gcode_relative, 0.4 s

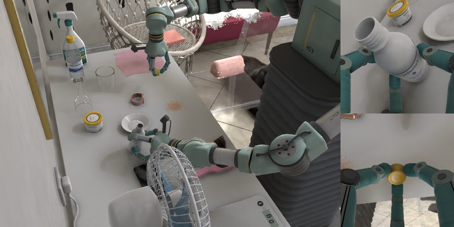R 487 -464 91, 1 0 -100, -63 -77 -1, 21, tips 0 -18 146, 15 9 146, -17 10 146. L 679 -118 66, 60 -74 -28, -78 -63 -1, 47, tips 0 37 147, 22 -17 144, -23 -18 144. Camera 872 705 917, -27 -71 -65, -94 35 2

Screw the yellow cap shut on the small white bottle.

T1 G91 G1 X32.0 Y71.9 Z77.2 A-0.1 B-0.3 C29.8 S6.2
T2 G91 G1 X-26.7 Y0.2 Z1.0 A0.8 B0.6 C0.0 S31.8
T2 M100 (thumb) 0.0 1.6 0.8
T2 M100 (index) 2.3 2.8 0.3
T2 M100 (middle) -3.1 1.8 1.3
